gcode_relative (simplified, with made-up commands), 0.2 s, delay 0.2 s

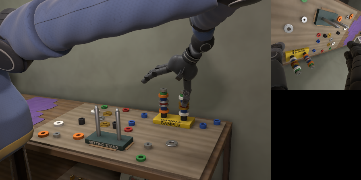R 546 -505 285, 27 57 -77, -14 82 56, 152, tips 0 -92 177, 15 90 178, -15 90 178. Base. Camera -484 -818 612, 88 38 -29, 38 -92 -5

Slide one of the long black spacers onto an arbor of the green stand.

G91 G1 X13.4 Y27.6 Z1.9 A3.8 B-1.2 C1.4 S152.3
